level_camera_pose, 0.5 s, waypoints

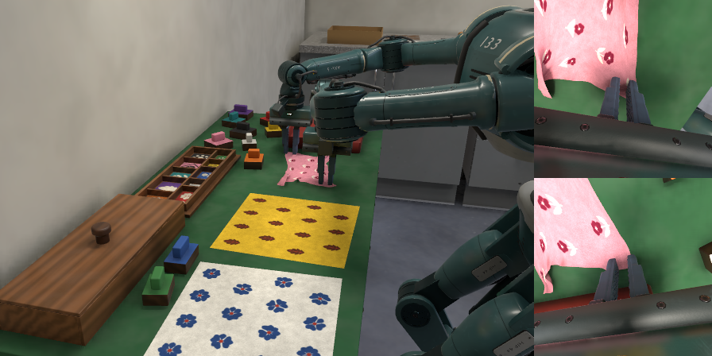R 66 477 1306, 0 100 -1, -97 0 24, 14. L 141 477 1100, 0 100 2, 97 0 -24, 11. Base. Camera 490, 0 40 92, 100 0 0
R516619576500600499403500524014 L535619525500600502597500476011 B500500500

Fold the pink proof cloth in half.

R516621577500600500403500524014 L539621520501600500597499476012
